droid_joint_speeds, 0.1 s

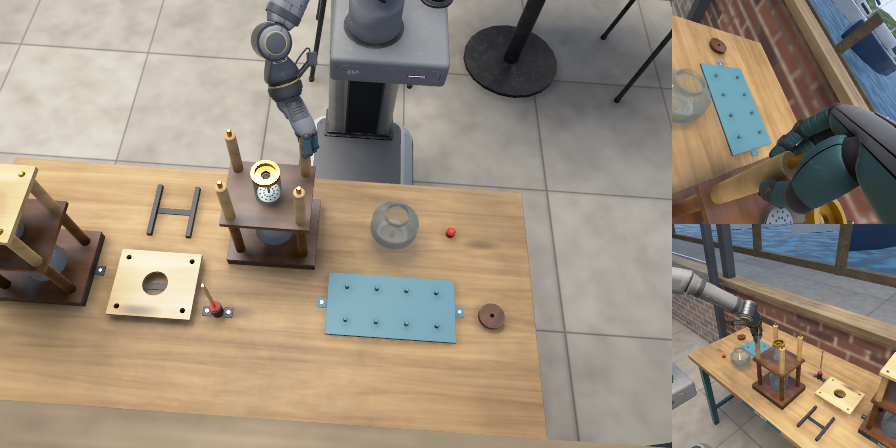R joints 41 16 10 109 45 44 -92, 472 -133 305, 2 0 -100, 86 50 2, 18, tips 11 23 104, 19 54 105, 3 54 105. Torso joints 578. Base. Camera 1095 -57 1206, -45 0 -90, -6 100 3

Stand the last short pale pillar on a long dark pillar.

[0.00, 0.00, 0.00, 0.00, 0.00, 0.00, 0.00, 0.72, -0.001, -0.016, 0.000, 0.002, 0.015, 0.001, 0.000, 0.000, 0.000, 0.000, 0.000, 0.000, 0.00]
